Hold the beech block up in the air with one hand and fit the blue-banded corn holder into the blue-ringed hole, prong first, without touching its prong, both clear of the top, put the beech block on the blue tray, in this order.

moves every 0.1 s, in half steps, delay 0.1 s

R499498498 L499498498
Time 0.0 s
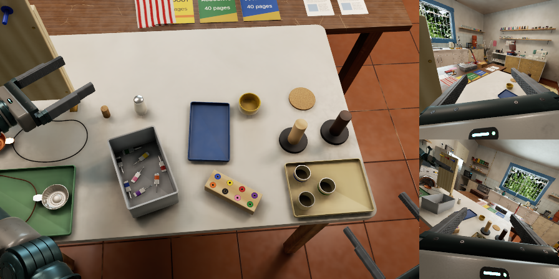C563 R597699312452507588584474548128e591761217 L429694393572507569568479430128e325753349

R491504501497498499500 L501502495498500501500
R479514508494498497500 L504506491492498502500
R457532518488494491500 L511518482481498504500
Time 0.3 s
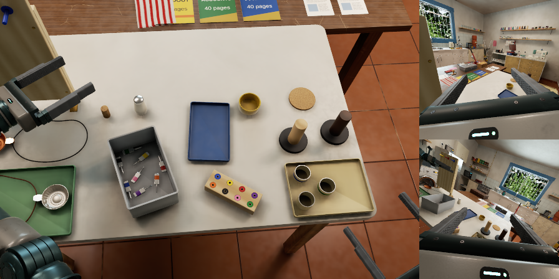C563 R597700312452507588584474548128e591761217 L429694393572507569568478430128e325753350

R435552531479492484460 L518528476471496505460
R415568540473488481500 L523538468461496509460
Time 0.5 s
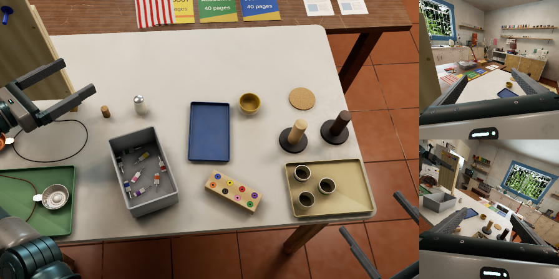C563 R594702313451511587583474550128e591762217 L430695392572511569569476432128e326751351

R403576547467486480500 L526544464458494511460
R396578549465486479500 L525544463454494513460
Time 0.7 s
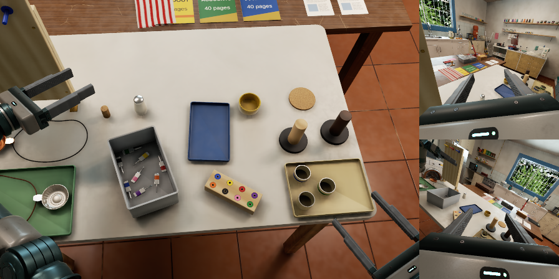C563 R587707317450520584580473554088e591761219 L432698389571519568570471435088e328747354

R395576550464486477500 L526544462454492513460
R394574548464486477500e487478561 L526542462454490513471
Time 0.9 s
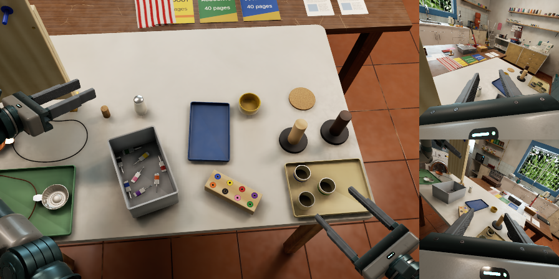C563 R578714322447531579576475560088e591760222 L434702386569531566573465441048e330741358

R395572547466484478500 L525542460457488513500
R395574547465484479500 L525540460457486513500
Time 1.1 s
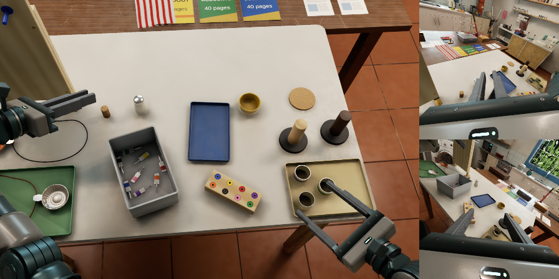C563 R569721326447543573571477566088e590758227 L436706383566542563575460448019e334735362

R397574546465484479500 L525538460457486513500
R399574545465484479500 L524536458455484514500
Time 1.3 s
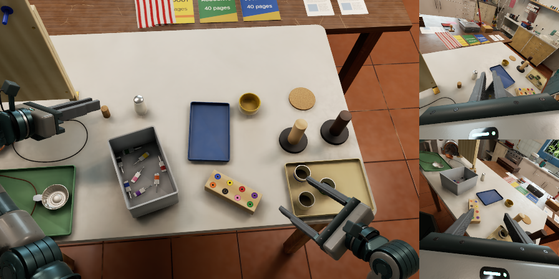C563 R560728331447554565567479572088e588756233 L439710380561552559579457456019e338729366

R401576544466484478500 L524536458458484515500
R402580543466486478500 L523536456459482517500
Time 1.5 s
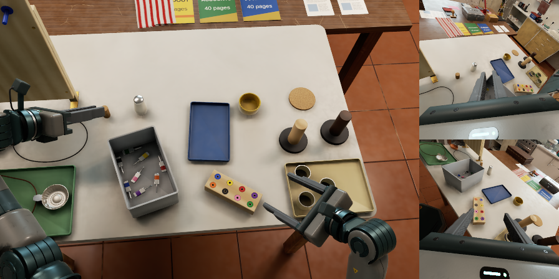C563 R552734335447564556562484577088e586753240 L441713377556562554583455466019e343723370

R406584541467486480500 L523536456459482517500
R411586538470486480500e462472571 L523536456460480519500
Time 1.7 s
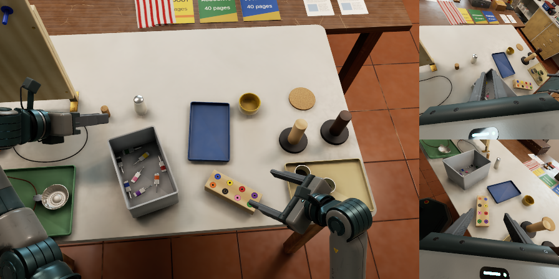C563 R543741340449572547557488581088e583751247 L443717373550571549586456476019e348717373

R419584536472486484500e461476564 L523536456462480518500e552442518
R433574528478490485500 L523536456463478519500
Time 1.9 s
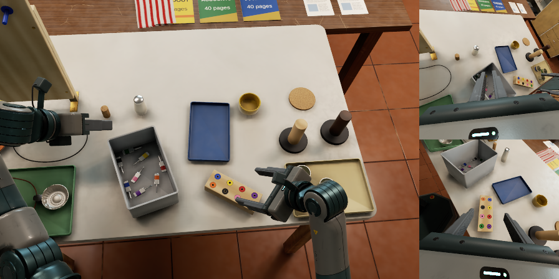C563 R535749343452579537553493584088e580749254 L445720370544579542590458486019e353712375

R451556519482492489500 L523538456463478519500
R469534511 L520540456464478521500e548452511
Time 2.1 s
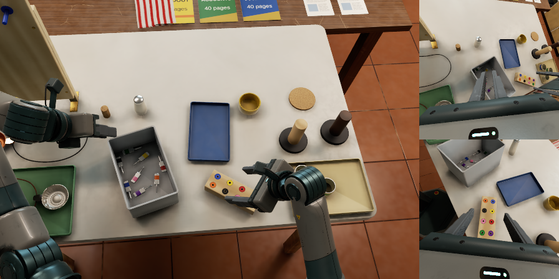C563 R529756346454584529550497587088e577747259 L447723366536586536593462496019e358707377

L522544455466476522500
R496504498499500498500 L520546456466476522500
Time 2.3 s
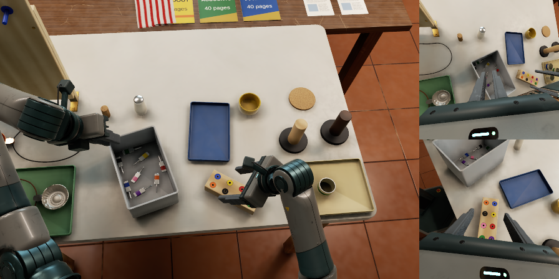C563 R525760348456586525548500588088e574747262 L449727363528592528595469507019e362703378

R500498496 L522550455467476524500
L521554457467476524500e550470510
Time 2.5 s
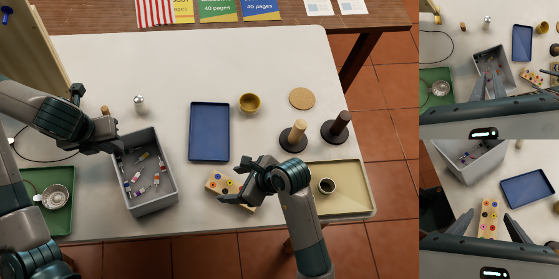C563 R525761348456586524548500588088e574747262 L450731359520596521596476516019e367699379

L520556458472476523500e549470509
L516546463477478520500
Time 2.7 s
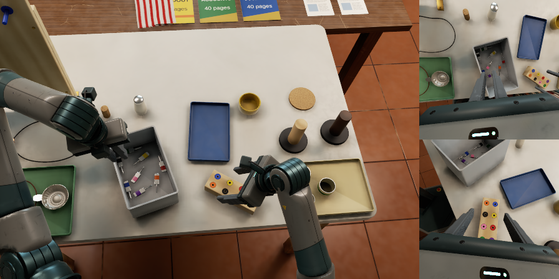C563 R525761348456587524548500588088e574747262 L452736356512599512596486525019e371696380

L511536471483484515500
L508522482489490509500
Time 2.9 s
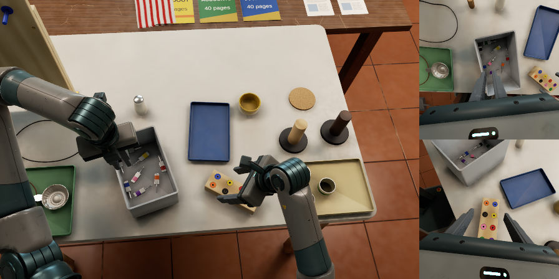C563 R525761348456587524548500588088e574747262 L454741352504600505594494533019e375694380

R499498498
hold
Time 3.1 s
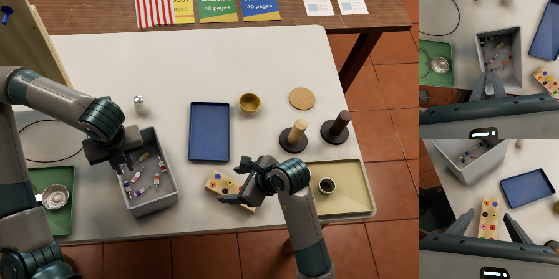C563 R525761348456587524548500588088e574747262 L455743351500600501593499537019e377693381

hold
hold
hold
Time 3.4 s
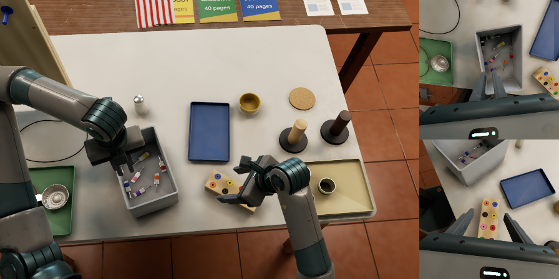C563 R525761348456587524548500588088e574747262 L455744350500600500593500537019e378693381

R500496496 L500496496
hold
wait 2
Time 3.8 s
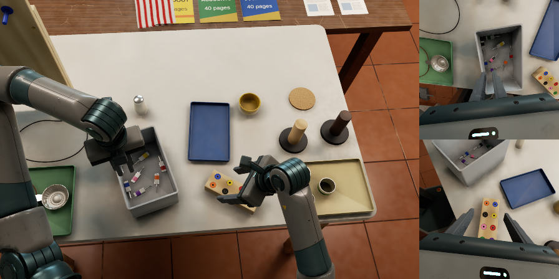C563 R525760348456587524548500588088e574747262 L455743350500600500593500537019e378693381

R501500497 L501500497500500500509
R499508498 L505508501
R498520501500498500500 L510522506
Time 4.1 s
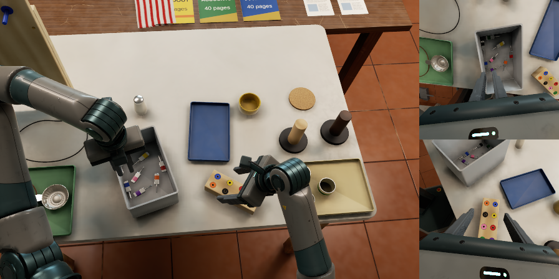C563 R525760348456587524548500588088e574747262 L455743350500600500593500537019e378693381

R496536505 L515546510
R492550507500496500500 L516568512e507514508
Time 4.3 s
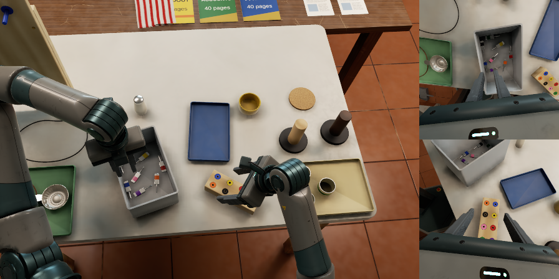C563 R525762348456587524548500588088e574747262 L456745351500600500593500537028e378693381

R491556508 L512588509
R488552507 L505596504
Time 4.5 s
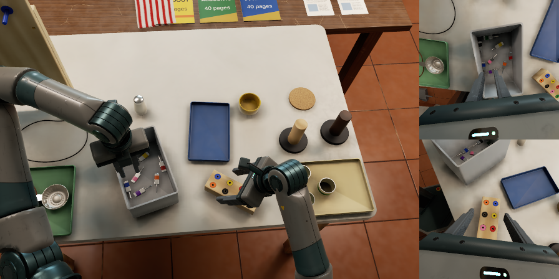C563 R524766349456587523547500588088e574750262 L457750352500600500593500537028e379695382

R489536504 L499594498
R491522501 L498586497e500522507
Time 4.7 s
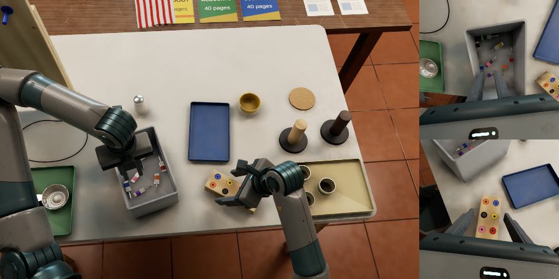C563 R523771350456587523546500589088e573753262 L458759353500600500593500537028e379697383

L497568495e500514504
L497550495
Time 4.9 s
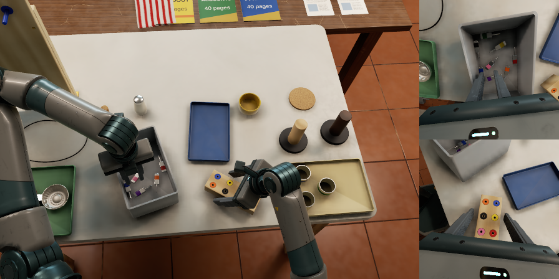C563 R523773350456587523546500589088e572754262 L458767353500600500593500537028e379699384

L498530497
R499498498 L498518497
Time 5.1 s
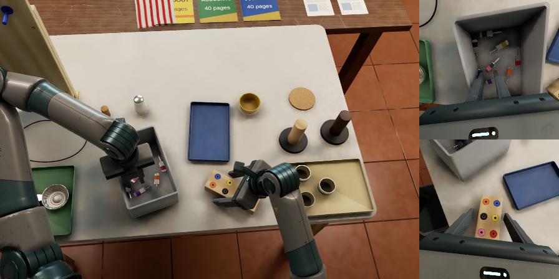C563 R522774350456587523546500589088e572755262 L457772352500600500593500537028e379700384

L500508496
L502502492
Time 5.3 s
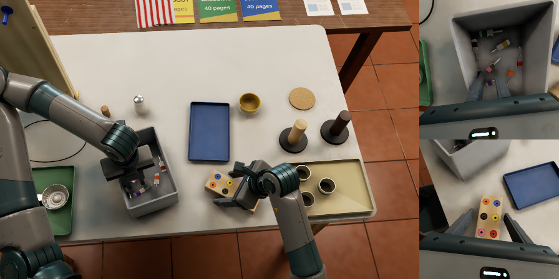C563 R522774350456587523546500589088e572755262 L457774352500600500593500537028e379701384

L504502486
L505504481
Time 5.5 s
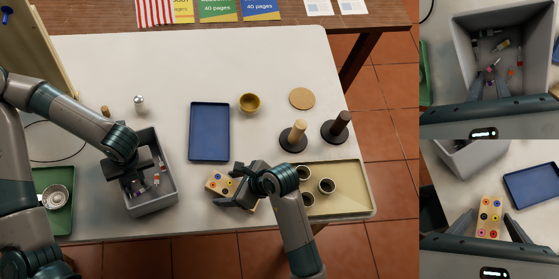C563 R522774350456587523546500589088e572755262 L457774352500600500593500537028e379700384

L509502479
L509502479
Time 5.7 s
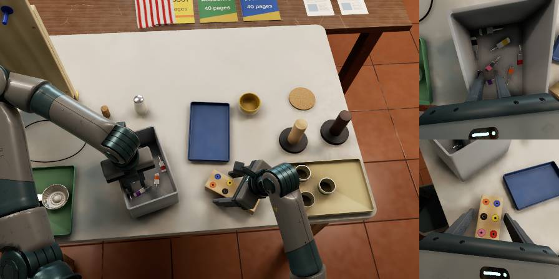C563 R522774350456587523546500589088e572755262 L458774351500600500593500537028e380700384

L513502483
L515502489e522484501
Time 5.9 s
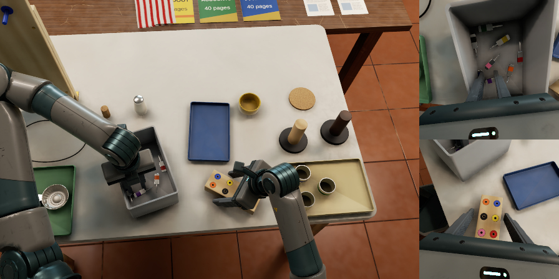C563 R522774350456587523546500589088e572755262 L458774349500600500593500537028e382698384

L519502496e525482499
L522502501e522478499
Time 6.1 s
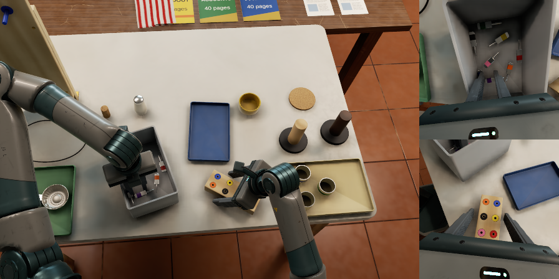C563 R522774350456587523546500589088e572755262 L460774348500600500593500537028e384697384

L521502504e521484500
L520502507
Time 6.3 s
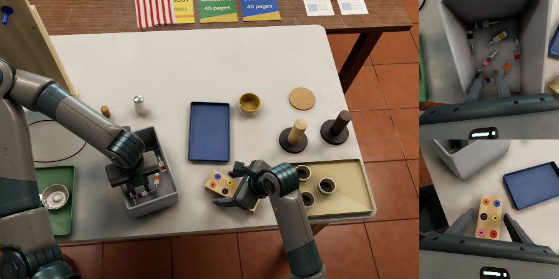C563 R522774350456587523546500589088e572755262 L461774348500600500593500537028e385695384

L516502504
L512502505
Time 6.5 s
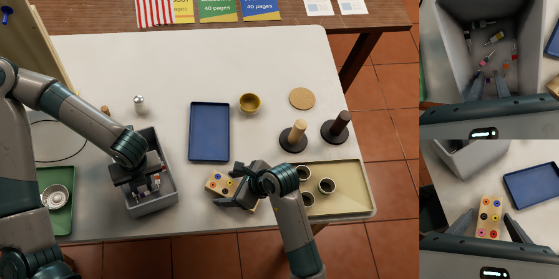C563 R522774350456587523546500589088e572755262 L463774349500600500593500537028e387694384

L504502500
L499502498
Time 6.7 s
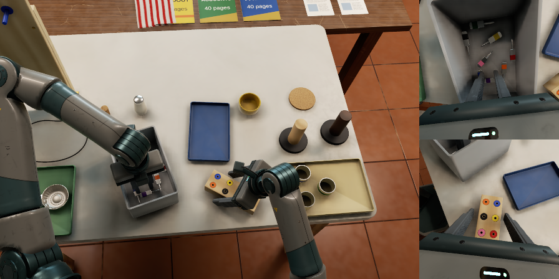C563 R522774350456587523546500589088e572755262 L464774349500600500593500537028e388693384

L496500498
L495496496
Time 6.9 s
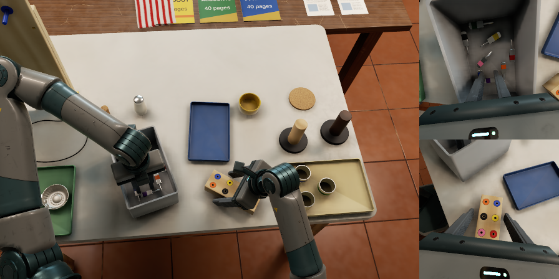C563 R522774350456587523546500589088e572755262 L464774349500600500593500537028e388693384

L489492497
L485488497500500500491
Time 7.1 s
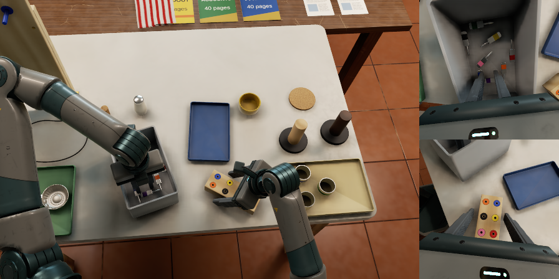C563 R522774350456587523546500589088e572755262 L464774349500600500593500537028e388693384

L476488498
L468492498
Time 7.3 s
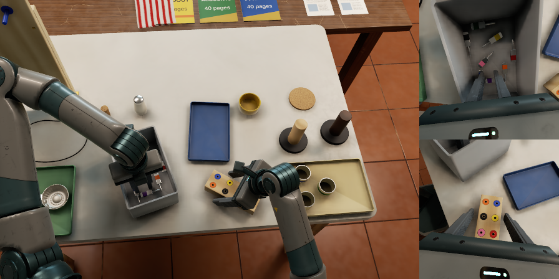C563 R522774350456587523546500589088e572755262 L463773349500600500593500537028e386693383

L468498498
L476498498
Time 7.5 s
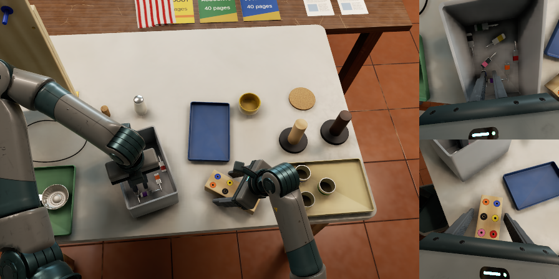C563 R522774350456587523546500589088e572755262 L460773349500600500593500537019e383694383

hold
hold
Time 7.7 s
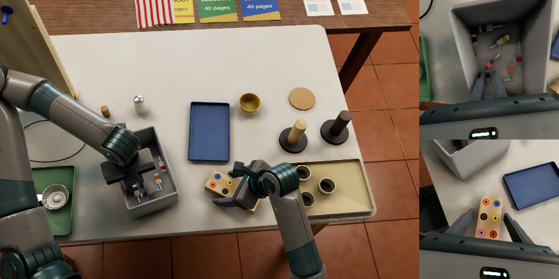C563 R522774350456587523546500589088e572755262 L458773350500600500593500537019e380696383

L498498497
hold
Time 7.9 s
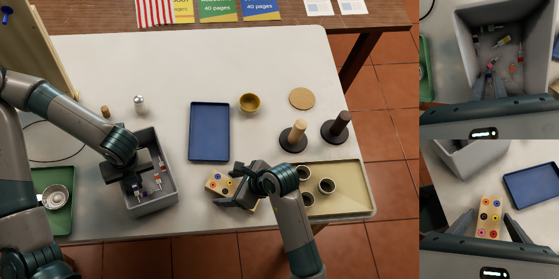C563 R522774350456587523546500589088e572755262 L457773350500600500593500537019e380696383

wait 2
L499502498
L499506498
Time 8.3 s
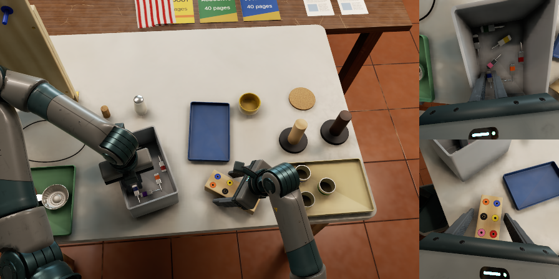C563 R522774350456587523546500589088e572755262 L457773349500600500593500537019e380696383

L498510497
L498512497
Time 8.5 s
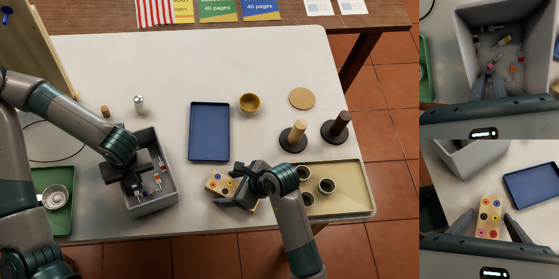C563 R522774350456587523546500589088e572755262 L457773350500600500593500537019e380696383

L498512497
L499510498
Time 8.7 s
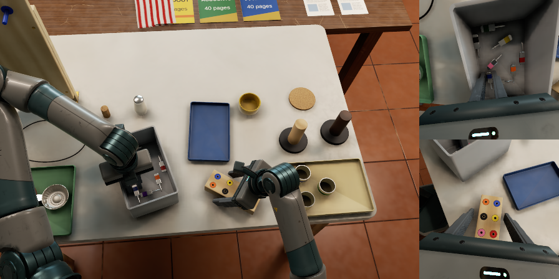C563 R522774350456587523546500589088e572755262 L457774349500600500593500537019e380696383

L501506497
hold
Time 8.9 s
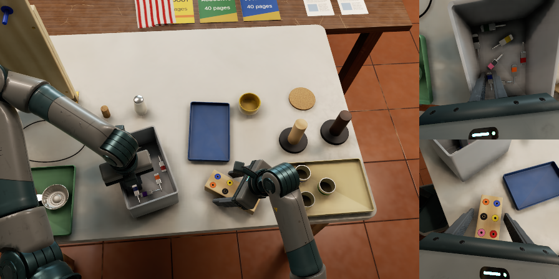C563 R522774350456587523546500589088e572755262 L457775349500600500593500537019e380697383

hold
R501500497500500500460 L501502497500502500481
R501498497500500500460
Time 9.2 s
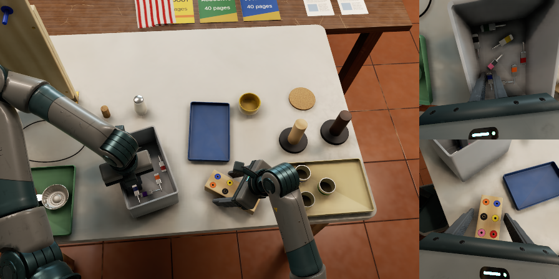C563 R522774350456587523546500589088e572755262 L457775349500600500593500537019e380697383

R501498497500500500460
R499498498500500500460 L499502498500500500500
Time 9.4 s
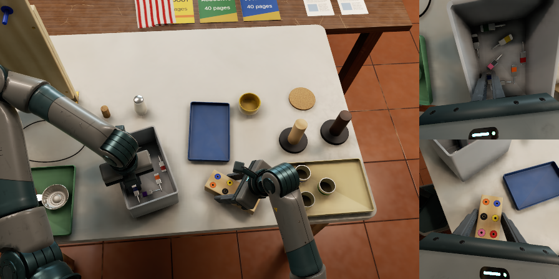C563 R522774350456587523546500589059e572755262 L457775349500600500593500536013e380697383

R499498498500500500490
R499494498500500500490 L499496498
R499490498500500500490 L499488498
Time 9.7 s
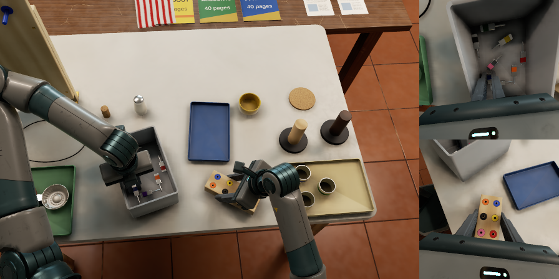C563 R522774350456587523546500589060e572755262 L457775349500600500593500536013e380697383

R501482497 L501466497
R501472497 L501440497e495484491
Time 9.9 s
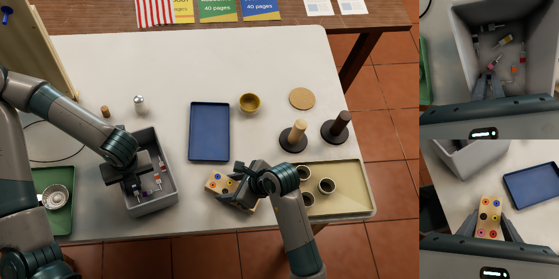C563 R522774350456587523546501589060e572755262 L457775350500600500593500536013e380697383

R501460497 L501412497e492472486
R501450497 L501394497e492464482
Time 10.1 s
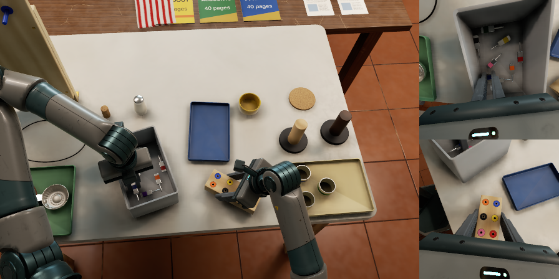C563 R522771350456587523546500589060e572753263 L457769350500600500593500536013e379695382

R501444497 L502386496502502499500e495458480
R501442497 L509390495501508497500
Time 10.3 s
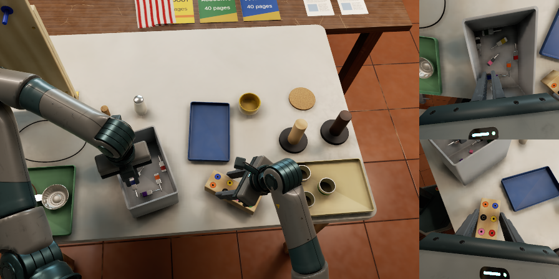C563 R522767350456587523546500589060e572751263 L457760350500600500593500536013e378692381

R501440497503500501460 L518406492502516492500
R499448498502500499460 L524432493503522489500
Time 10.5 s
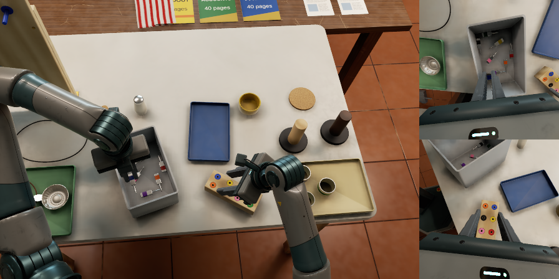C563 R522762350456587523546500589044e572748264 L458751349502600500594498534013e377689379

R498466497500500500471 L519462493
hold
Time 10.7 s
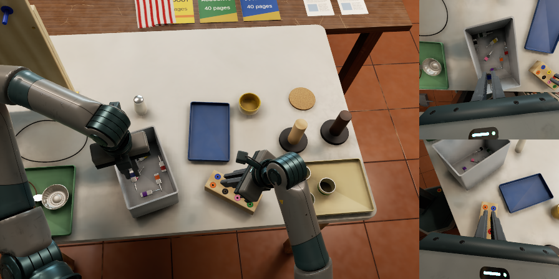C563 R522758350456587523546500589000e572745265 L460745349505600501596495528013e377686377

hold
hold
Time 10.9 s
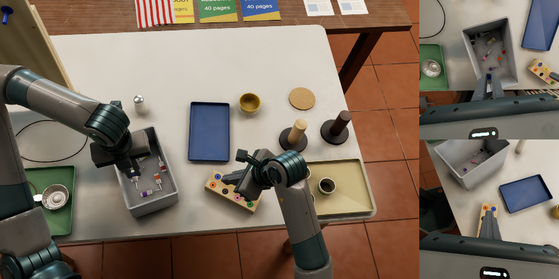C563 R522757350456587523546500589000e572743265 L461744349506600501596494526013e377685377

R501498497500500500540
R500498496500500500540
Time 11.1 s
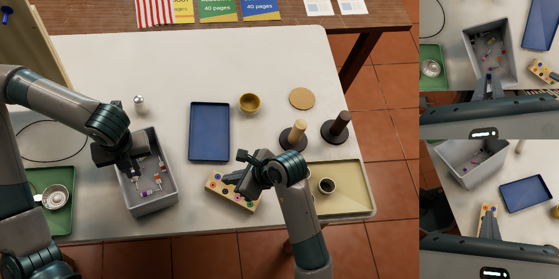C563 R522757350456587523546500589000e572743265 L461744349506600501596494526013e378685377

R501498497500500500540
R499498498500500500540
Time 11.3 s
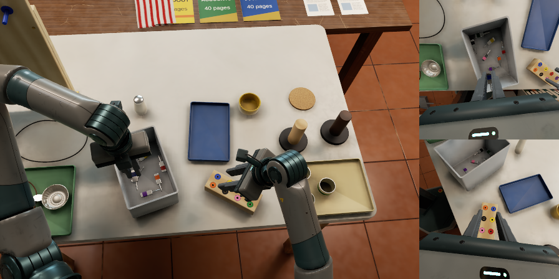C563 R522757350456587523546500589050e572743266 L461744349506600501596494526013e377685377

R499498498500500500538
hold
